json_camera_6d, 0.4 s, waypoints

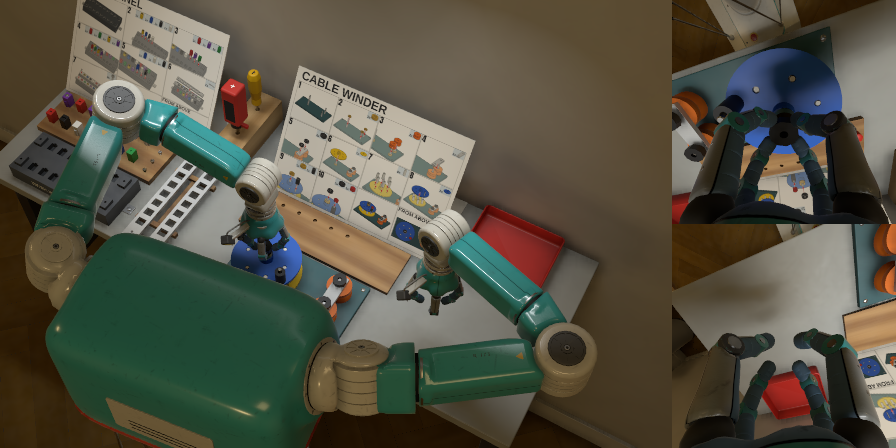R 185 142 1718, 0 58 82, 8 -81 57, 30, tips 0 -22 123, 22 0 123, 0 22 123, -22 0 123. L -147 45 1860, -1 58 81, -100 -3 1, 25, tips 0 18 122, 19 0 123, 0 -20 123, -20 0 122. Base. Camera 1675, 1 -57 -82
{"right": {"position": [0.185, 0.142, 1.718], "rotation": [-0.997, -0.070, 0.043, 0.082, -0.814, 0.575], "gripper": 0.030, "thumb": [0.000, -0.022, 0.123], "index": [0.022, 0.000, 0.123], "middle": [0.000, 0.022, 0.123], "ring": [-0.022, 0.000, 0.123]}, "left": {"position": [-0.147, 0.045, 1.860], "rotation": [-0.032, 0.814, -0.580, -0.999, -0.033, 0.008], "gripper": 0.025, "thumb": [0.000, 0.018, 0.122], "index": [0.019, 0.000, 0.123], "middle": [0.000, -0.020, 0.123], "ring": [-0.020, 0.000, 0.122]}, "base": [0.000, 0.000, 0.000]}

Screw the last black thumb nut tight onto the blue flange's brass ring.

{"right": {"position": [0.185, 0.142, 1.718], "rotation": [-0.997, -0.070, 0.043, 0.082, -0.814, 0.575], "gripper": 0.030, "thumb": [0.000, -0.022, 0.123], "index": [0.022, 0.000, 0.123], "middle": [0.000, 0.022, 0.123], "ring": [-0.022, 0.000, 0.123]}, "left": {"position": [-0.148, 0.045, 1.861], "rotation": [-0.222, 0.792, -0.568, -0.975, -0.189, 0.118], "gripper": 0.034, "thumb": [0.000, 0.022, 0.122], "index": [0.024, 0.000, 0.123], "middle": [0.000, -0.025, 0.123], "ring": [-0.024, 0.000, 0.123]}, "base": [0.000, 0.000, 0.000]}
